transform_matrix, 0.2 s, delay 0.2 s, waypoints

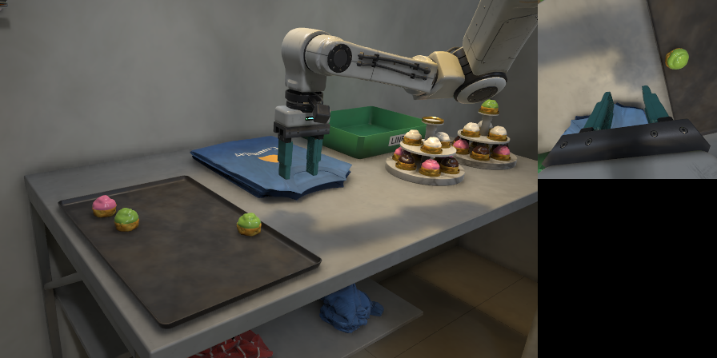R 670 4 102, 0 0 -100, 42 91 0, 51. Base. Camera 196 719 410, 57 -74 -36, -78 -62 5
matrix: -0.910 0.415 -0.001 0.670 0.415 0.910 -0.003 0.004 -0.001 -0.003 -1.000 0.102; gripper: 0.051
base: 0.000 0.000 0.000

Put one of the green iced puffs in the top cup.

matrix: -0.912 0.411 0.002 0.681 0.411 0.912 0.000 0.068 -0.002 0.001 -1.000 0.093
base: 0.001 -0.001 0.000
